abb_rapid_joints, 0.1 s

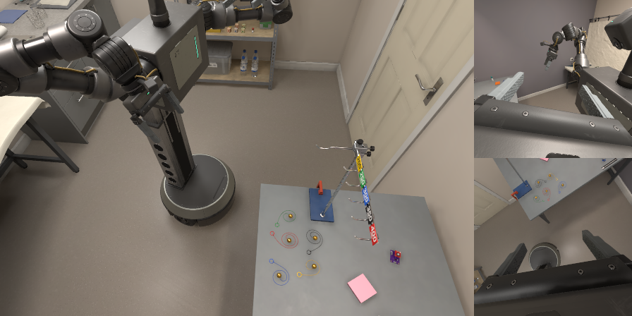R joints 29 130 21 143 -66 40 -16, 292 -394 568, 44 -1 -90, -7 -100 -3, 110. L joints 81 37 -24 128 -47 28 -76, 333 66 702, -21 -98 -7, -95 22 -24, 110. Torso joints 829. Base. Camera 676 -792 1106, -23 54 -81, 93 37 -2
T_ROB_R: MoveAbsJ [28.8,130.0,21.4,143.4,-65.7,40.1,-16.4], vmax, fine, tool0;
T_ROB_R: g_MoveTo 110.0;
T_ROB_L: MoveAbsJ [81.0,37.2,-23.6,128.4,-47.2,28.4,-75.7], vmax, fine, tool0;
T_ROB_L: g_MoveTo 110.0;
Set_torso [829.1];
Set_base [0.0,0.0,0.0];

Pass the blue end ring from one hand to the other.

T_ROB_R: MoveAbsJ [28.0,129.8,21.1,143.0,-65.8,39.4,-17.0], vmax, fine, tool0;
T_ROB_L: MoveAbsJ [80.9,36.9,-24.2,127.6,-47.5,28.4,-76.6], vmax, fine, tool0;
Set_base [22.2,-0.6,-3.3];
